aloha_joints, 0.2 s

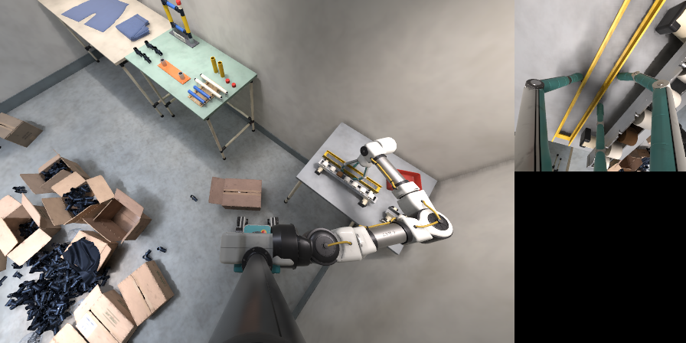R joints 88 84 -100 100 90 -79 -124, 446 -574 22, -5 4 -100, -77 64 6, 78, tips 0 -45 199, 39 22 200, -39 23 199. Torso joints 381. Base. Camera 51 -11 1021, 36 1 -93, 2 -100 -1
[1.542, 1.464, -1.749, 1.745, 1.568, -1.382, -2.173, 0.44, 0.000, -0.045, 0.199, 0.039, 0.022, 0.200, -0.039, 0.023, 0.199, 0.381, 0.000, 0.000, 0.000]

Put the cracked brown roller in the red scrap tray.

[1.594, 1.487, -1.690, 1.790, 1.568, -1.496, -2.072, 0.34, 0.000, -0.035, 0.199, 0.030, 0.017, 0.200, -0.030, 0.018, 0.199, 0.382, 0.000, 0.000, 0.000]
